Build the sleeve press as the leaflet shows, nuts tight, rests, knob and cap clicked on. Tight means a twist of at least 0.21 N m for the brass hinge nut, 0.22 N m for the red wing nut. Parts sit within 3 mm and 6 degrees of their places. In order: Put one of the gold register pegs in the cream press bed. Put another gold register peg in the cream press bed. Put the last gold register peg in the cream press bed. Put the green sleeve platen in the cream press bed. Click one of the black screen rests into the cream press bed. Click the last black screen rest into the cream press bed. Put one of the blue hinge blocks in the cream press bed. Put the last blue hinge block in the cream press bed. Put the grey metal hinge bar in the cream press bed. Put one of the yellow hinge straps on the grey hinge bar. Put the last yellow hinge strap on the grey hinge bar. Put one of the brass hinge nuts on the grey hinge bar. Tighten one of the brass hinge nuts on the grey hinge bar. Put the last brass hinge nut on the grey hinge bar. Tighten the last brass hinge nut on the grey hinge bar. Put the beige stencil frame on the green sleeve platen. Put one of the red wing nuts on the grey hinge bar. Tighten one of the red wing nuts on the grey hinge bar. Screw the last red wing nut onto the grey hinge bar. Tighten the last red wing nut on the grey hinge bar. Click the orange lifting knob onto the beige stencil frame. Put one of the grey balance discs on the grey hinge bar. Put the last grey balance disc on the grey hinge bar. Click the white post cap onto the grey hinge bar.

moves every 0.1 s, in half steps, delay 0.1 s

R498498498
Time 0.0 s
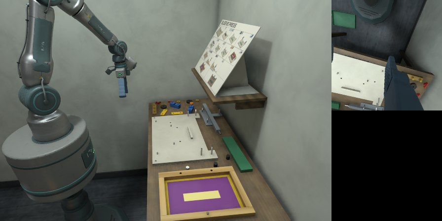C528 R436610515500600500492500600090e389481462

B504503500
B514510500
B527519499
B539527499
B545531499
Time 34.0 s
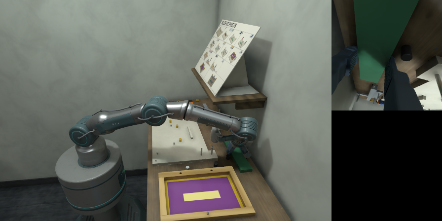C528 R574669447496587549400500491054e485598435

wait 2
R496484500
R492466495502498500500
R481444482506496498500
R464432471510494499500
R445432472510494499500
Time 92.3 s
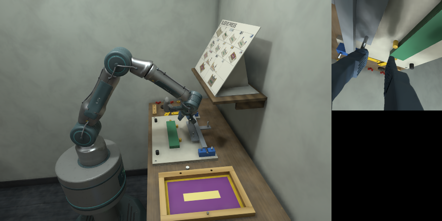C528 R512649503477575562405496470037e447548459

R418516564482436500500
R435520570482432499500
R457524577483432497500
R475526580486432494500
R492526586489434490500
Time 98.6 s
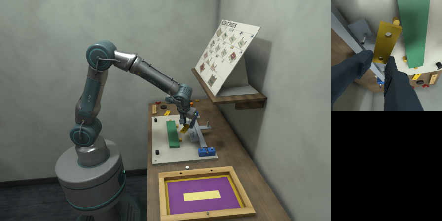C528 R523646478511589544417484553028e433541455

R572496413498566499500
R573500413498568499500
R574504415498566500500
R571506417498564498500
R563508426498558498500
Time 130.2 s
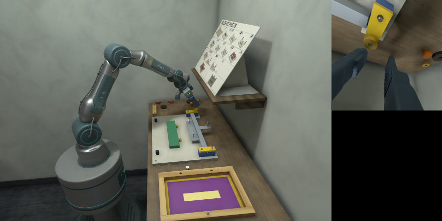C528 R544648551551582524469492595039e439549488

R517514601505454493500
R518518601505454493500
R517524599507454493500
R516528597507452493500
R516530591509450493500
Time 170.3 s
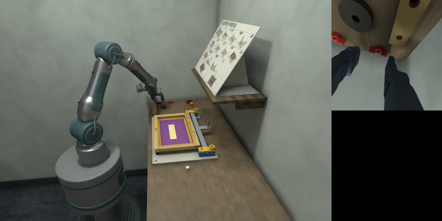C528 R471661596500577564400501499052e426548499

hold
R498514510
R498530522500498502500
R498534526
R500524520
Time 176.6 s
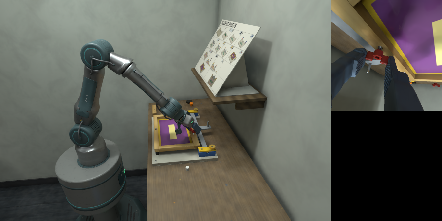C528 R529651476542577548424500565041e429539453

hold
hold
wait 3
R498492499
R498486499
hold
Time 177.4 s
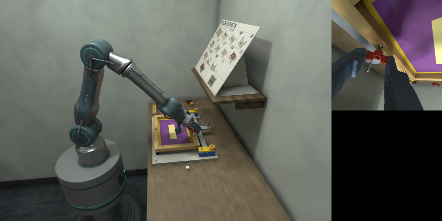C528 R529649476542577549424500566041e429539453

R499494502
hold
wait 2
R497500500
R497504500
R499506502
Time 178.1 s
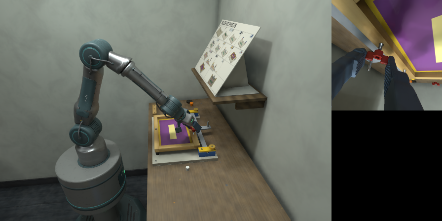C528 R529648476542577548424500565041e428539453

R499508502
R497510500
R497510500
R499512501
R499508502
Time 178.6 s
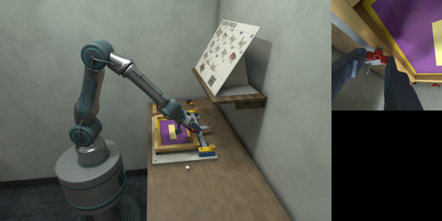C528 R529651476542577548424500566041e430539453

R497504500
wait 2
R497500500500500500513
R497498500
R496498502
R493496502499500502500
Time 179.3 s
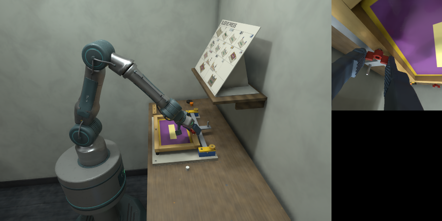C528 R529652477542577549424500565045e430540452

R486488499486500512500
R484480488474500521500
R493478475477500517500
R504488469
R513496494
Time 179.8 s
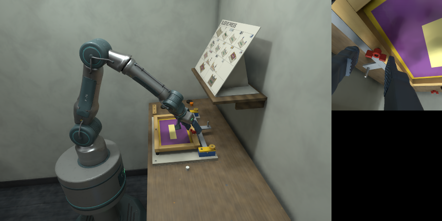C528 R527649474534586538424500566054e428538454

R521498527
R534498537
R546500523
R547502496
R538500471
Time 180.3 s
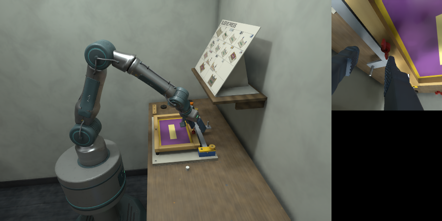C528 R534649477533587537424500566054e433541455

R512496454
R485498451
R465498462
R456498478
R452498503
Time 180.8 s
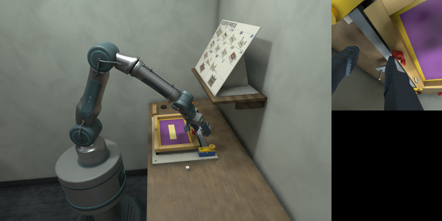C528 R536649468533586538424500566054e434541452

R459500526
R477500544
R501500550
R525502544
R541502533
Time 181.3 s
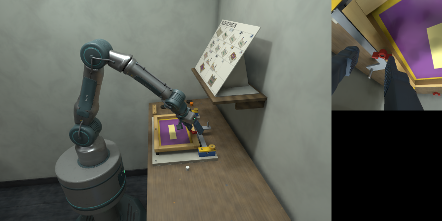C528 R529649474533587537425501566054e429539454

R548502506
R544502480
R521498457
R496496452
R472496458
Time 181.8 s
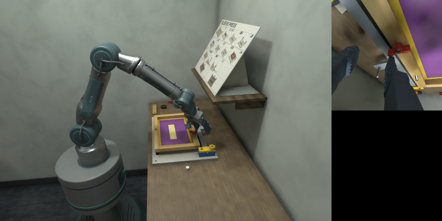C528 R538650472532587538424500565054e436542453

R459498470
R452500495
R454500520
R472498541
R492500549
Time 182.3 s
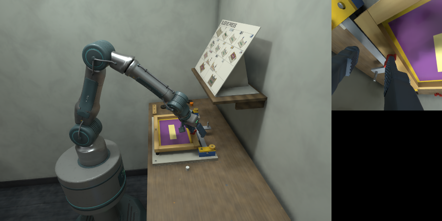C528 R530649468533586538425500566054e430539452

R519502547
R537502540
R546502516
R546502489
R529498464
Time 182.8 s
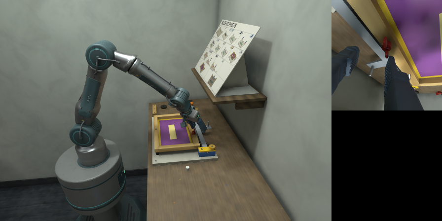C528 R536650477532587537424500565054e436542455

R506496454
R478498455
R461498463
R451500488
R454500512
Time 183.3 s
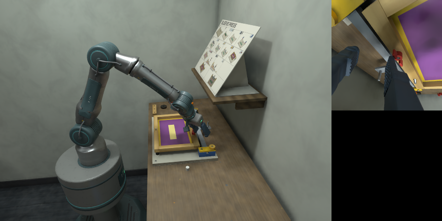C528 R535650467533586538424500566054e434541452

R468500534
R484500546
R509500550
R527502548
R526502533
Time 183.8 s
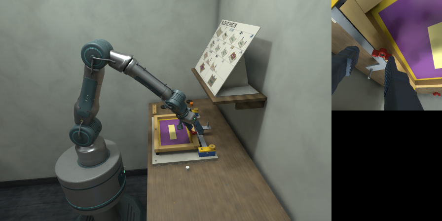C528 R530649475533587537425500566054e431540455

hold
hold
hold
hold
hold
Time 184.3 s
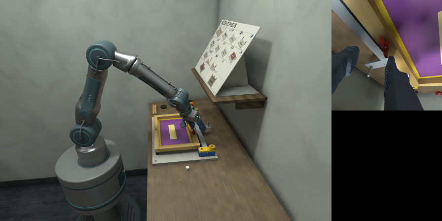C528 R533650478533587538424500566054e433540456

R519498491
R535498479
R535498464
R515498454
R486498453
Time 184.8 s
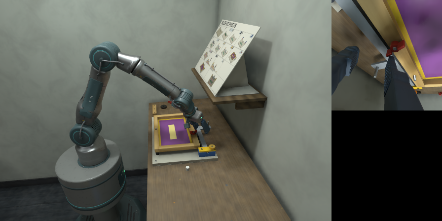C528 R538650475532587538424500565054e437542454

R464500457
R451500479
R453500505
R464498529
R475496538
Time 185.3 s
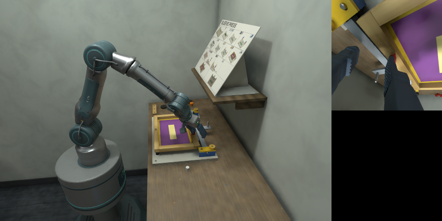C528 R531650467533586538425500566054e431540452

R484488527
R488480510501498502500
R488482505500484500500
R485492508500472500500
R489498509500478500497
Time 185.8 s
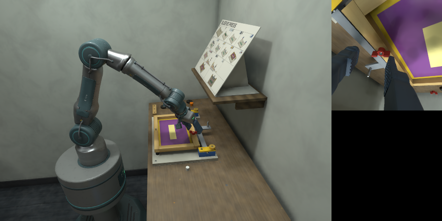C528 R527647472532587539422500563054e427538454

R495498503500490500497
hold
hold
hold
hold
R496502500500486500500
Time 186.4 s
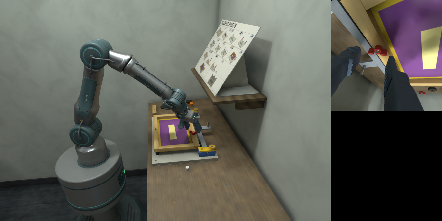C528 R526647473527587542416500554051e428539453

R496506500500472500500
R498510497500464500500
R499514498500466500500
R500522504500478500500
R502524512500490500500
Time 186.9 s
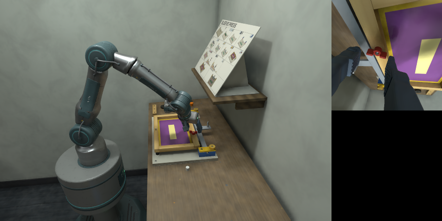C528 R526650473518587547406500534051e435542452

R504516511
R502506506500500500478
R501500502
hold
hold
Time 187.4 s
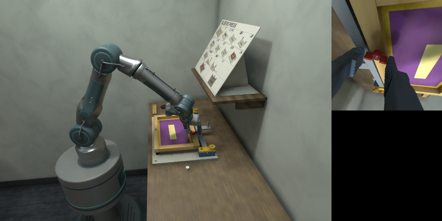C528 R527654475515587547405500530041e438543452

hold
hold
R496498501500504500500
R499498504500526500500
R503498508500548500500
R504498509500554500500
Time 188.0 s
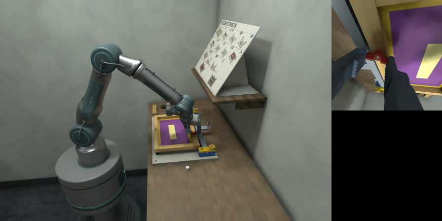C528 R527654475518587546407500537040e437543452

R505498509500550500500
R503498508500544500500
R503498508500542500500
R503498506500542500500
R504498504500542500500
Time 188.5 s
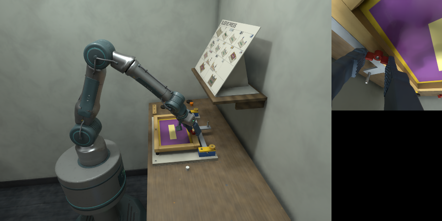C528 R529654476536587535430500572040e430540456

R503498503500540500500
R503498502500538500500
R501498503500526500500
hold
hold
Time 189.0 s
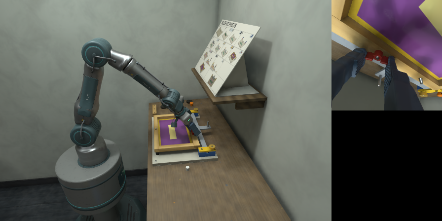C528 R531654477544587523454500589040e427538458

hold
R497498501500500500500
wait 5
R498498499
hold
R498498499500500500511
hold
R497498501
R496498503
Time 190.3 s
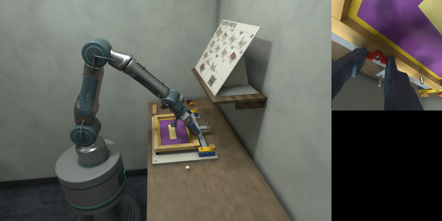C528 R531654477544587523455500589041e427538458

R495494502
R487478498
R480466495
R479464503501498498500
R478474523501492498500
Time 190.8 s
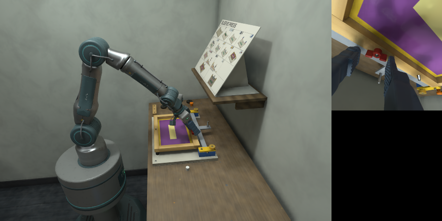C528 R529650477544587523455500589051e424537458

R473482558502484496500
R469488590503478495500
R465492614504472493500
R464498622504470493500
R464502625505470494500
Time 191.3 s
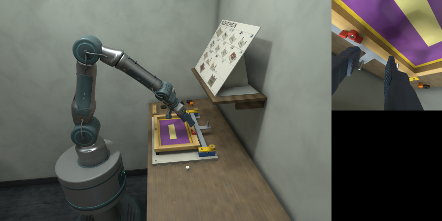C528 R522646493544585530442501582051e418535461

R465504626505470494500
R467506626506470494500
R467508625507470496500
R466512625506470498500
R467514625506470498500
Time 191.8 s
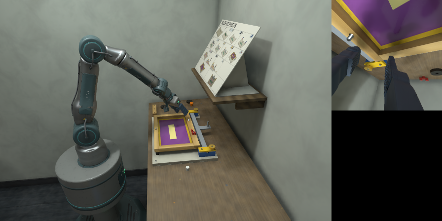C528 R513648526538581544423502564051e420537468

R467516624506472499500
R470516625506472499500
R468516623505472497500
R468518622505474498500
R468520622506476500500
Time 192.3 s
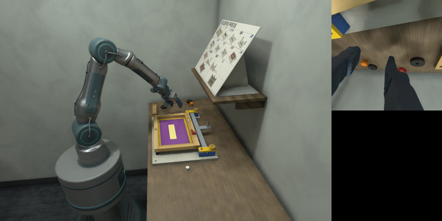C528 R504654561526579555409501541051e428542483

R470520623506476500500
R472520619506478500500
R473518612506480498500
R478514592504484499500
R484510563504490499500
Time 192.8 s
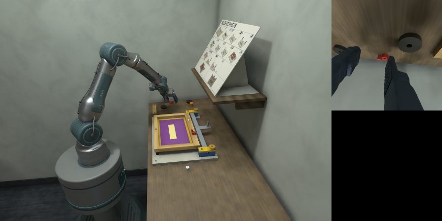C528 R497659589516577562403500524051e433550496

R493504532
hold
hold
hold
hold
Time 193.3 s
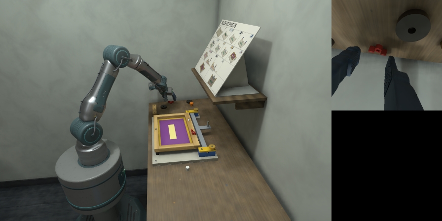C528 R495661597513576563402500520051e435553501

hold
hold
R499496496
hold
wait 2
R500514510500494500500
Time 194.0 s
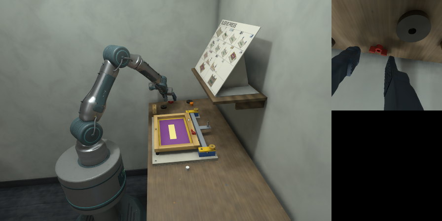C528 R495661597513576563402500520051e435553501

R502530520498490500500
R504534526498492500500
R502524520500496500500
R502512510
R503504504
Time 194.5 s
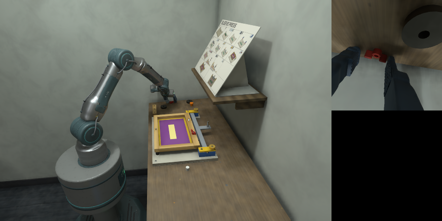C528 R496668602509577563401500515051e439558506

hold
hold
R500496498500500500485
hold
hold
R498498498
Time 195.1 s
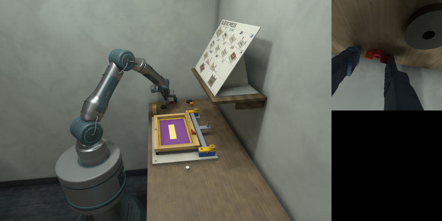C528 R497668603509577563401500515049e440559507

hold
hold
R498498498500500500494
hold
hold
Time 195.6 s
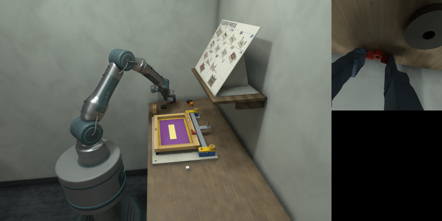C528 R497668603510577563401500515041e440559507

R499484496
R502472489502502500500
R511466465502510500500
R520468437500516500500
R530468408498518500500
R535468390498520501500
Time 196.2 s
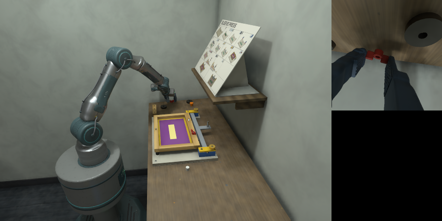C528 R500662594514576563402500522041e437553499

R538470382500522500500
R536470379500522500500
R538472380498520501500
R538472379497518499500
R535472379497518500500
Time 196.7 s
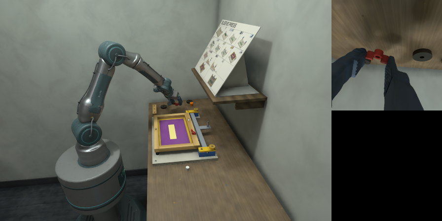C528 R509655567524576560408499538041e433545485

R535472380500520500500
R535474380500520500500
R536476377497518500500
R535478376497518500500
R533480380497520500500
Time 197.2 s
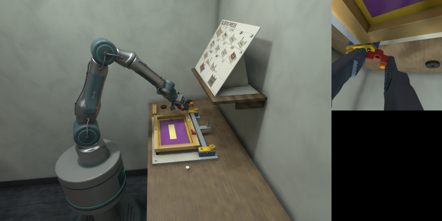C528 R519649536533577555415499553041e428540472

R528484393499518499500
R523490413499516499500
R513502446
R506512476500506500500
hold
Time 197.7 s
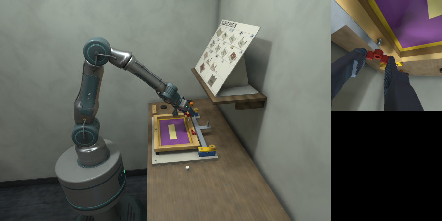C528 R526646512541577550423500564041e426538464

hold
R498498499
R498498499
hold
R499500502
R499502502
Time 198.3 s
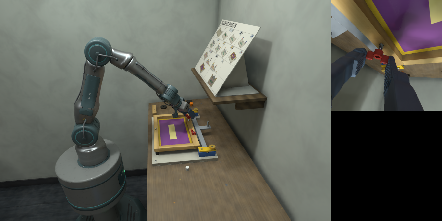C528 R526648511541577549424500565041e427539464

R499506502
R498508499
R498510499
R498510499
R498510499
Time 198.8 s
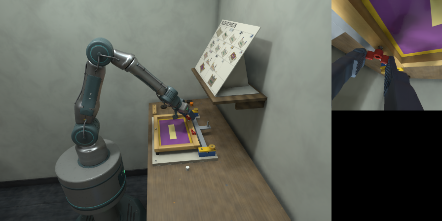C528 R526651511541577549424499565041e428539464

R498508499
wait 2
R499500499500500500513
hold
R497498500
R494498503499498501500
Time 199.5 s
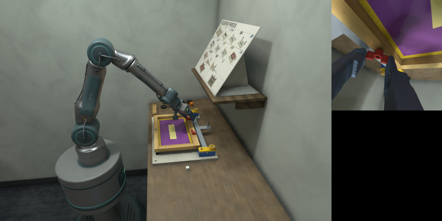C528 R526652512541577549424500565048e429539464

R490490499489498509500
R486484495479500516500
R487480484477500517500
R496488471485500510500
R506494469
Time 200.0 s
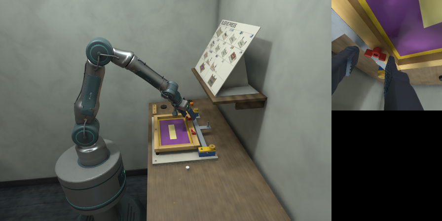C528 R524649510533586539423501564054e427539465

R516496500
R529496525
R546496529
R547496513
R544496487
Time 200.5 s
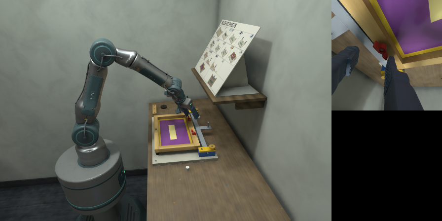C528 R530649512532587538423500564054e432541467

R532498466
R509498451
R482498453
R462498464
R452500483
